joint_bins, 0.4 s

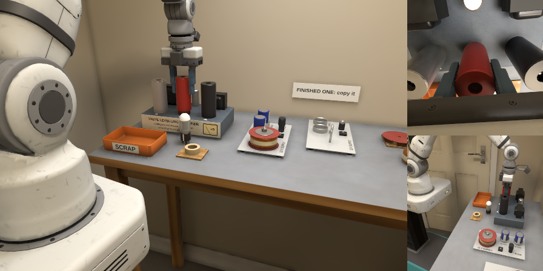R joints -11 31 101 0 48 1, 587 101 131, 0 0 -100, 16 -99 0, 44. Torso joints 480. Camera -131 -380 356, 79 46 -40, 49 -87 -2

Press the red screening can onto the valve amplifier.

128 131 129 128 123 128 72 128
